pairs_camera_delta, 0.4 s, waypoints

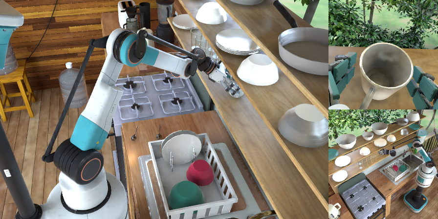R 347 -114 1557, 83 47 32, -5 62 -78, 105. Camera 1334, 0 -78 -62

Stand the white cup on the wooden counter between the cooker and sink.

position x=+0 y=+0 z=+0 grip=-40
